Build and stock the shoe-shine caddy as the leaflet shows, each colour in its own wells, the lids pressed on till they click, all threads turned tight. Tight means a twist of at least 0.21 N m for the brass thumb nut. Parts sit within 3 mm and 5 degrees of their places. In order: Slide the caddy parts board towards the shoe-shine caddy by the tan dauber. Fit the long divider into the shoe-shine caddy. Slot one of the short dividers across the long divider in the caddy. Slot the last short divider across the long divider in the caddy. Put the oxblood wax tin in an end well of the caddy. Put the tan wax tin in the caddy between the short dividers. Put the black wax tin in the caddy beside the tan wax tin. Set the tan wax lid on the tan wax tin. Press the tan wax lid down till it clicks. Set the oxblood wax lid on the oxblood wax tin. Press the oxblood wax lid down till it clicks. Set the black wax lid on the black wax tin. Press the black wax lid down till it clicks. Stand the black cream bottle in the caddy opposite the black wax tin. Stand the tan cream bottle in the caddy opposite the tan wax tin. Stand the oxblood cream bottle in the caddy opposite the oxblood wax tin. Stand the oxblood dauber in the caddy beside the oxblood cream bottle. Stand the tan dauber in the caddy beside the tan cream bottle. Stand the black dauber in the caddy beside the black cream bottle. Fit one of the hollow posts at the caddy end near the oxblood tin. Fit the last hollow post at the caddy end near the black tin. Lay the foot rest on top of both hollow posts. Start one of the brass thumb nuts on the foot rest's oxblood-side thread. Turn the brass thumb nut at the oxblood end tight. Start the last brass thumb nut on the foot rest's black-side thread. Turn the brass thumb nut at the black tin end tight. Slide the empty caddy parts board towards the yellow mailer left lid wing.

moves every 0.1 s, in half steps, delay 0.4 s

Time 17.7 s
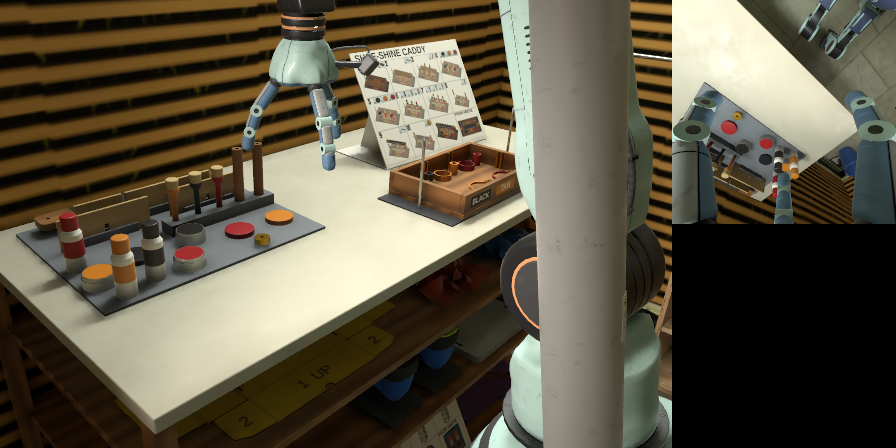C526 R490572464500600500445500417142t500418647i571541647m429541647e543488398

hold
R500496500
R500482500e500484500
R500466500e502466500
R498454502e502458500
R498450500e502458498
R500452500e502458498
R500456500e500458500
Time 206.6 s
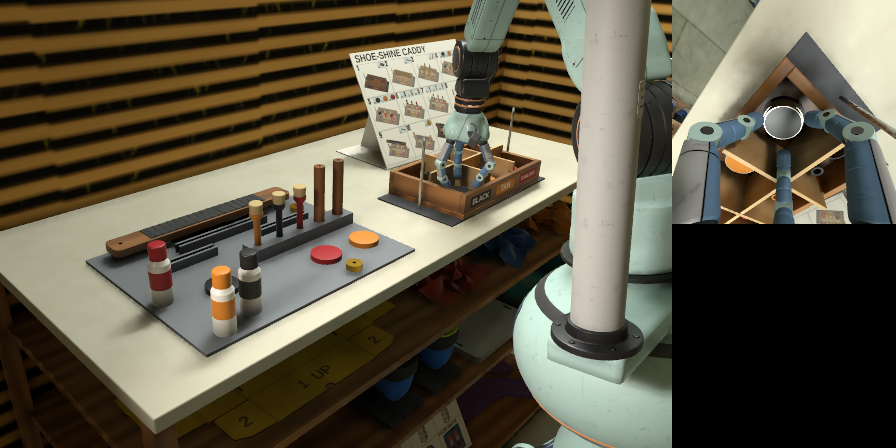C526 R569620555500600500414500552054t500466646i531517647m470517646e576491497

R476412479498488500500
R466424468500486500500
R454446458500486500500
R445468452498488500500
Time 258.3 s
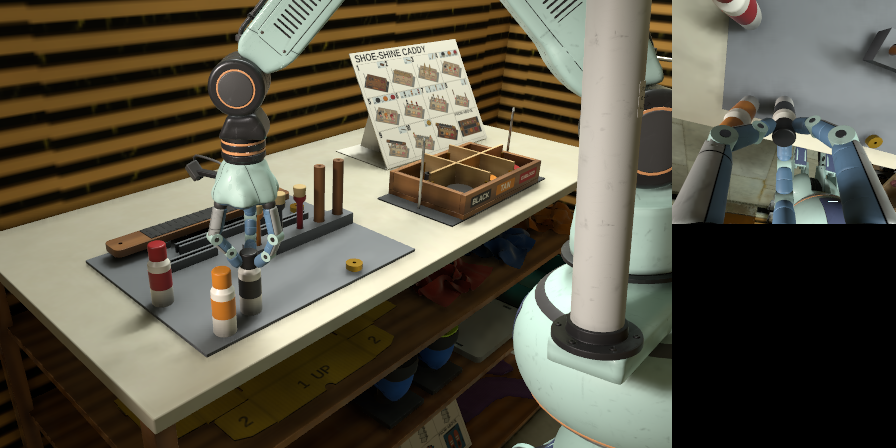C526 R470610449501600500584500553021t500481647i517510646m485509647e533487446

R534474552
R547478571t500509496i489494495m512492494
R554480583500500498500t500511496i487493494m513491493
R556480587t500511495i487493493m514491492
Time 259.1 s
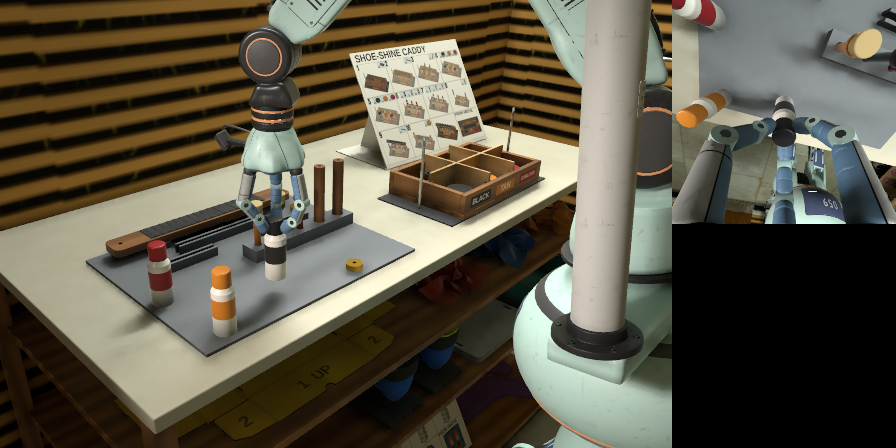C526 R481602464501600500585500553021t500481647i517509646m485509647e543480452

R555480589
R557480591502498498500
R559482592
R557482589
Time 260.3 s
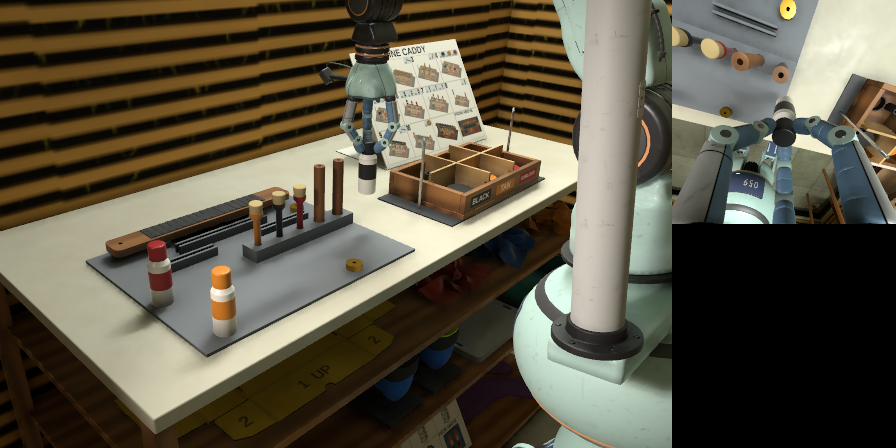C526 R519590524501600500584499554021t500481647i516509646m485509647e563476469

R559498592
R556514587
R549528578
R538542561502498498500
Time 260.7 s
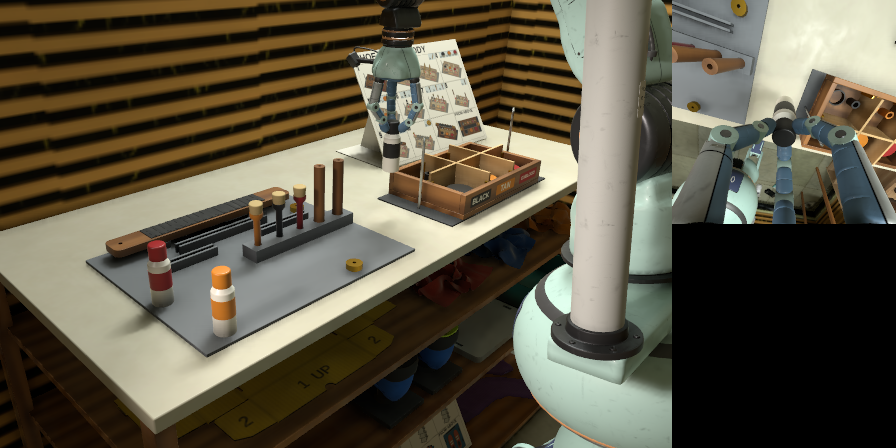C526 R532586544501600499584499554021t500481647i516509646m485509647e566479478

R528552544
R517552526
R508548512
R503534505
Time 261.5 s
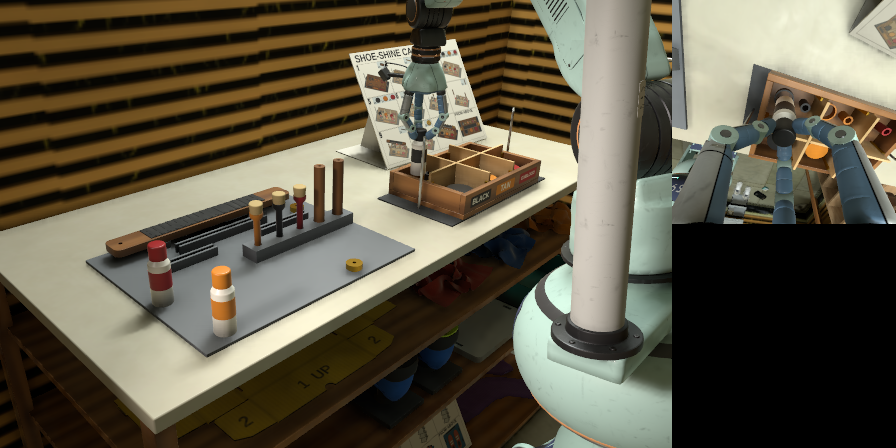C526 R548600570502600500584499555021t500481646i516509646m485509647e568493497

hold
hold
hold
R500502500498500502500
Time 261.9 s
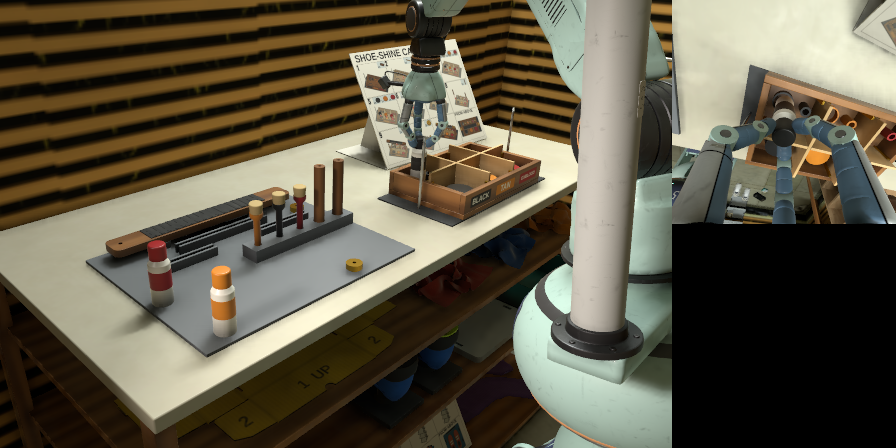C526 R549603570502600500584498555021t500481647i516509646m485509647e568494498

hold
R500502500498500502500
R500502500498500502500
R502504500
R500506500
R500506500
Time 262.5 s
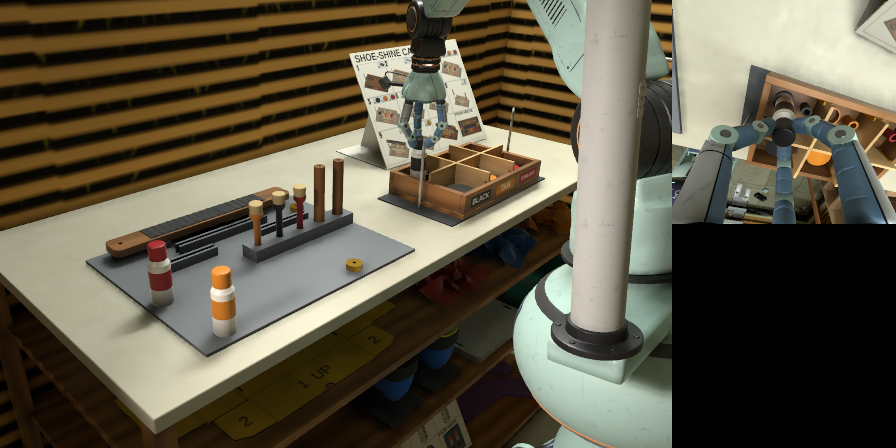C526 R548603570501600499584499555021t500481647i516509646m485509647e568495499

R500506500
R500506500
R500508500
R500510500
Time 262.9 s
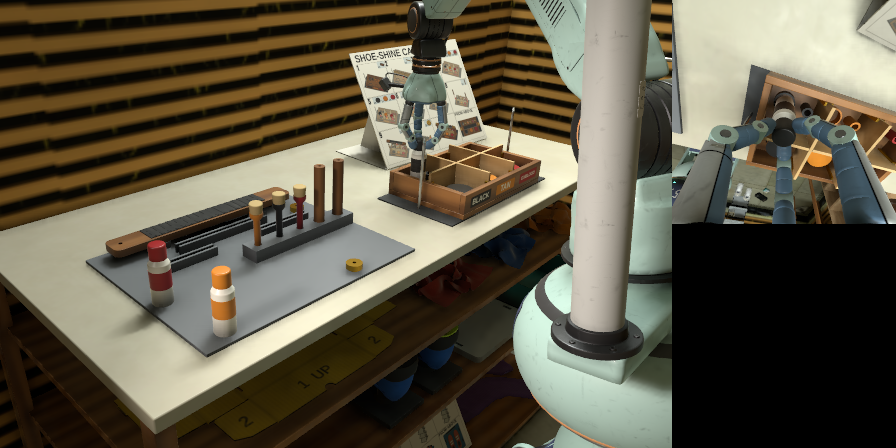C526 R549604570500600498584501555021t500481647i516509646m485509646e568495499

R500512500
R500510500
R500508500
hold
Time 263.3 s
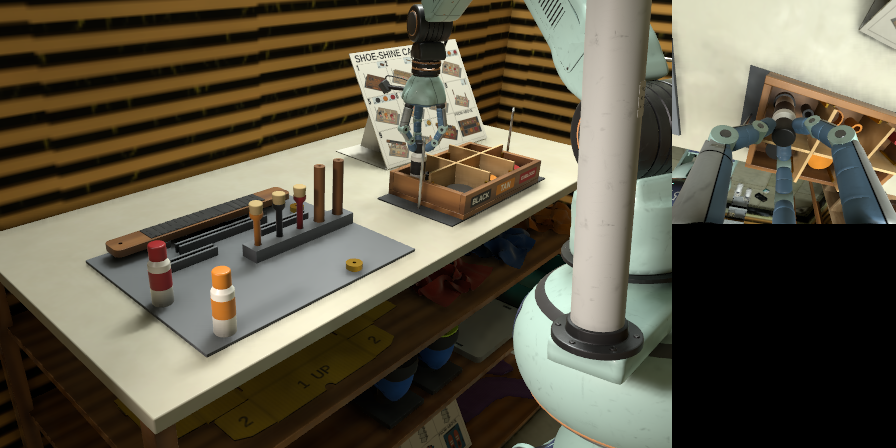C526 R549606570500600498584501555021t500481647i516509646m485509646e568496500

R500502498t500506498i494496498m507495497
Rt500500501i499500500m500500501
Rt500498500i502501500m498501500
Rt500496500i503502500m497502500
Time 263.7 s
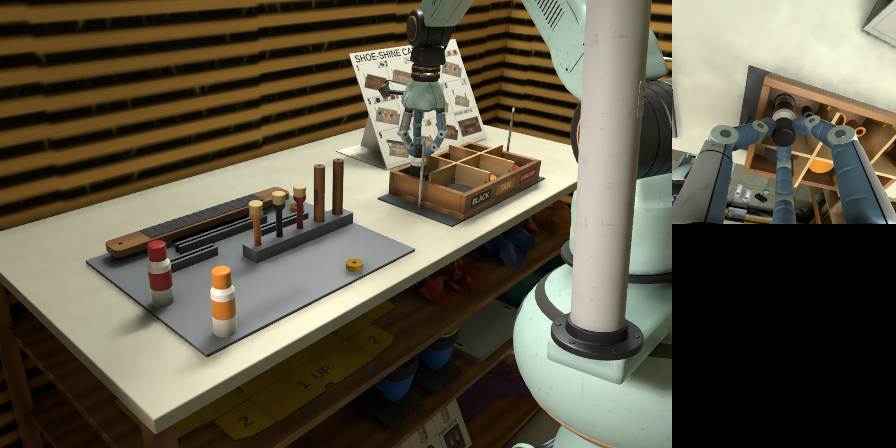C526 R549608570500600498584501555021t500481647i516509646m485509646e568497501

R500502500t500495499i505503500m494503499
Ri505503500
Ri502501500m497502500
hold
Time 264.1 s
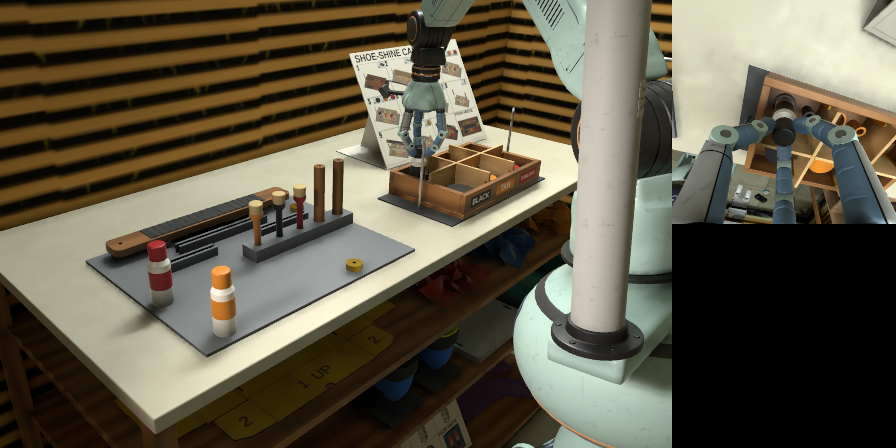C526 R549608570500600498584501555024t500480647i518510647m483510647e568497501

hold
hold
hold
hold
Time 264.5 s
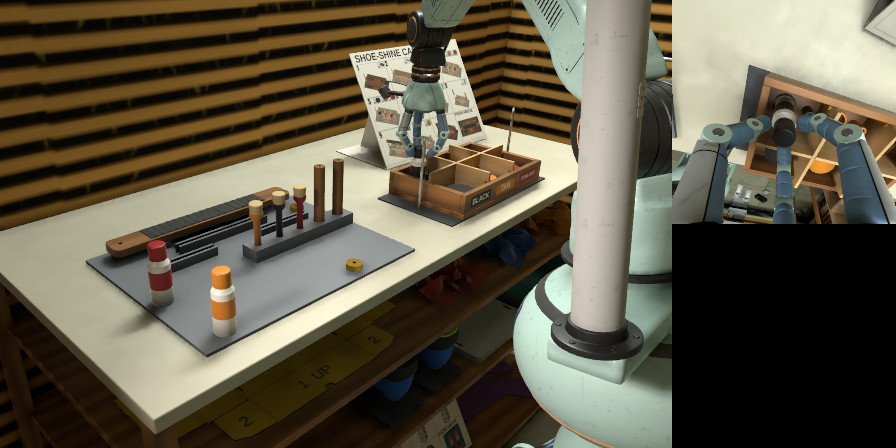C526 R549608570500600498584501555034t500475646i522512646m478513647e568497501

R500480500
R500460500t500497500i503502500m497501500
R497442493
R491434484m498501500
R477434465
R464446446
R452464427
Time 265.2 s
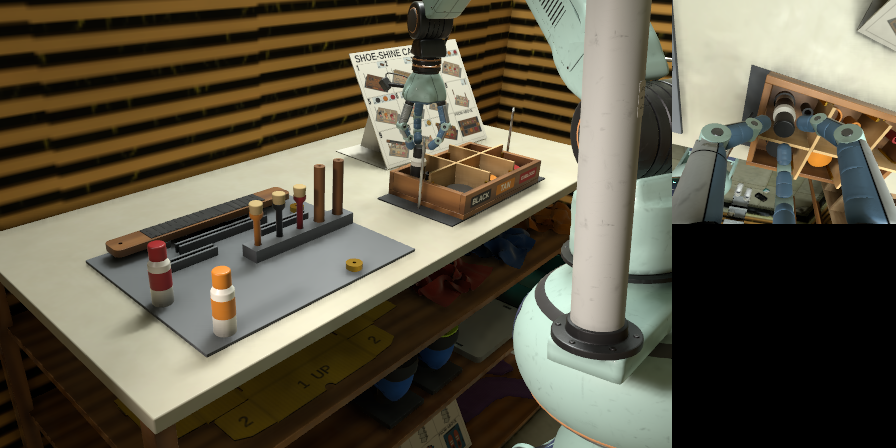C526 R549604570500600498584501555035t500474647i522512646m478513647e568495499

R444482413
R442496406
R440506406
R440510406
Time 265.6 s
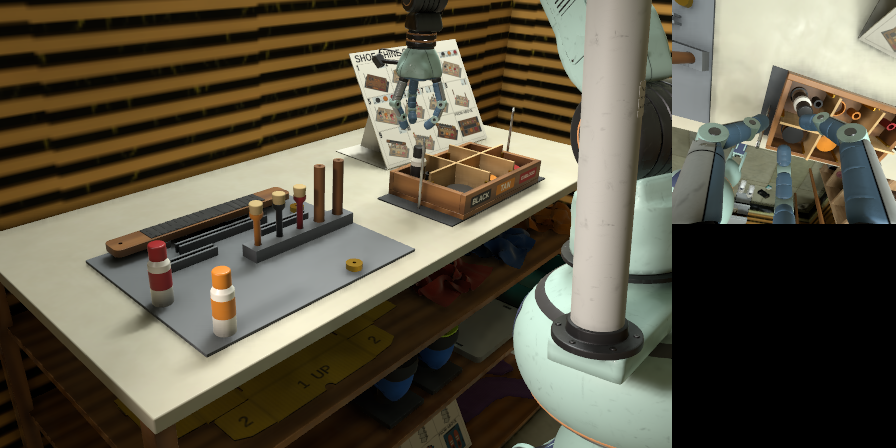C526 R544590562500600499584500555040t500472647i525514646m476514647e568487490

R440512406500502500500
R441512408
R441510408
R442510406
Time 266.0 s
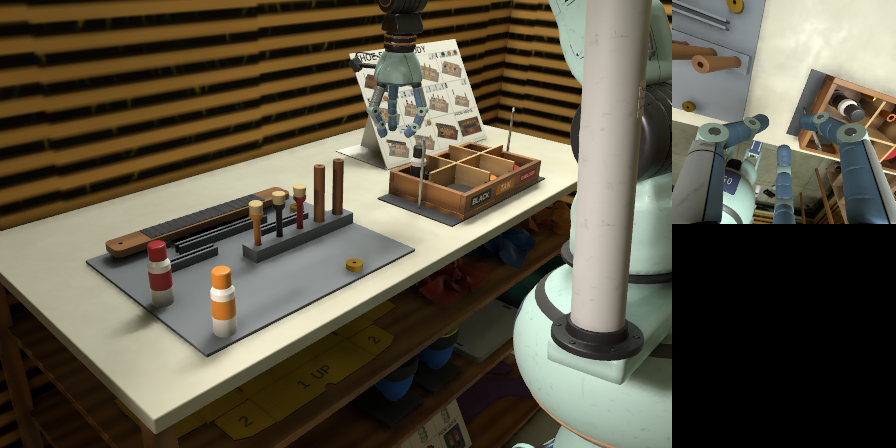C526 R530589540501600499584500555040t500472647i525514646m476514647e565479478

R440512406
R439512408
R439512408
R443512409
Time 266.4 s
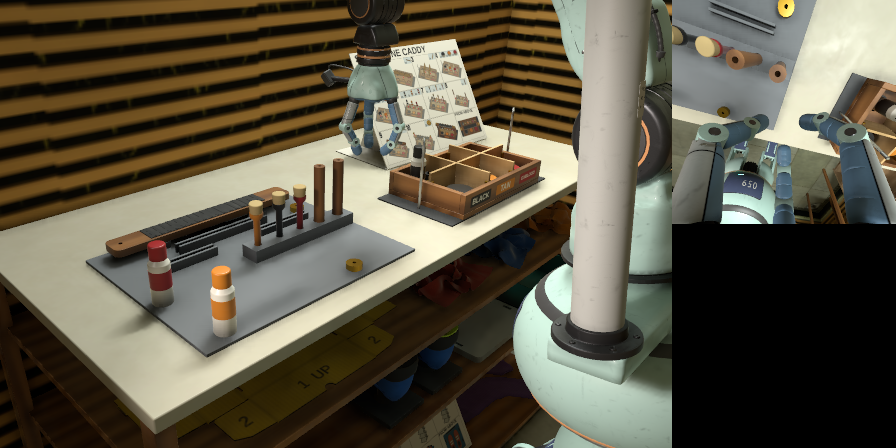C526 R518591522501600499584499554040t500472647i525514646m476514647e562476469

R442512406
R441510408
R440510406
R439512408
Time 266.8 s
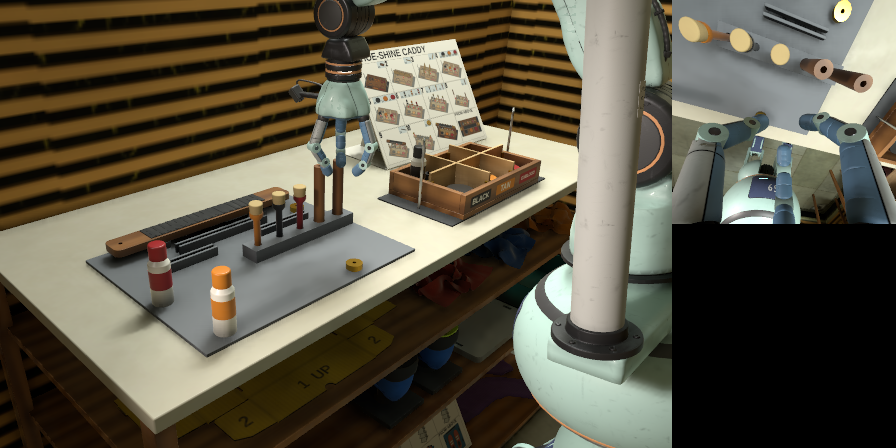C526 R505594502501600500584499554040t500472647i525514646m476514647e558475462

R441512408
R443512409
R441512408
R441512408500502500500
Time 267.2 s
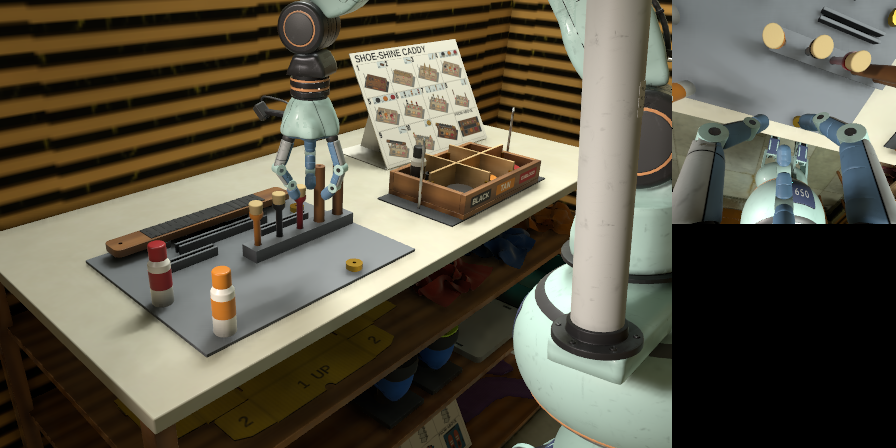C526 R490597478501600500584499554040t500472647i525514646m476514647e552476456

R444510413
R451508422
R457508432
R465508444
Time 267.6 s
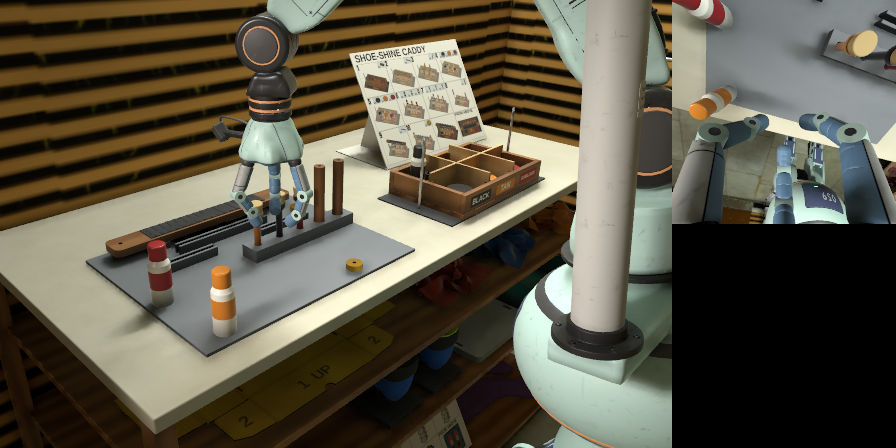C526 R477599458501600500584499554040t500472647i525514646m476514647e543479450

R472506456
R480504467
R486502481
R494502491
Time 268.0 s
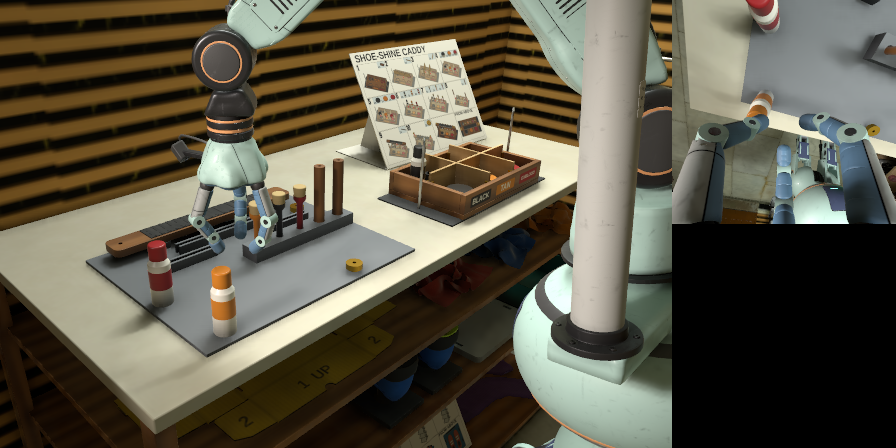C526 R468601443502600500585499553040t500472647i525514646m476514647e535484443

R498500498
hold
hold
hold
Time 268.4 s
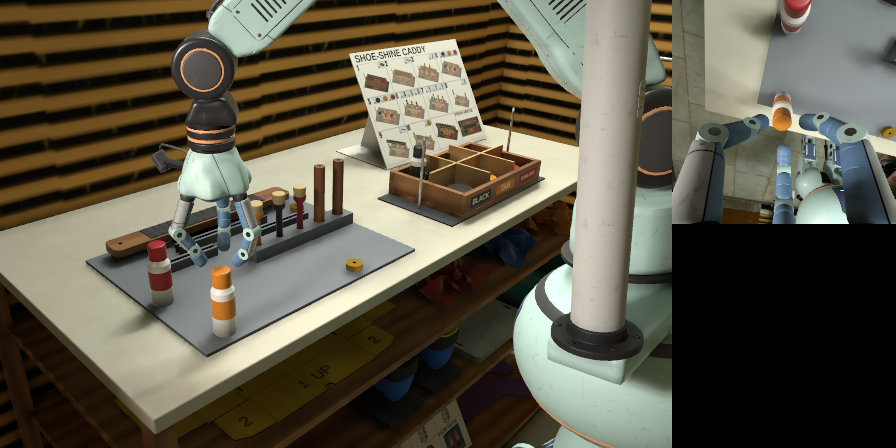C526 R463602435501600500585499553040t500472647i525514646m476514647e532487440

R500512500
R500524500
R500530500
R500530500
R500524500
R500516500
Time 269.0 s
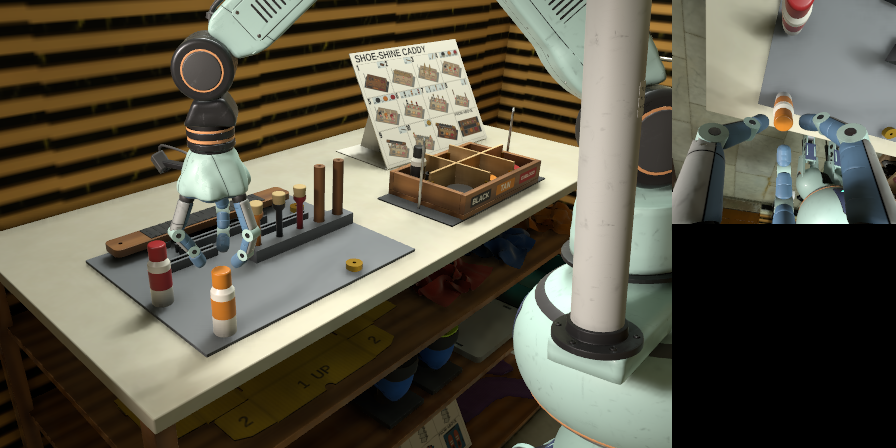C526 R463603435501600500585499553040t500472647i525514646m476514647e531487440

hold
R500504500
Rt500505500i496498500m505497500
R500500500
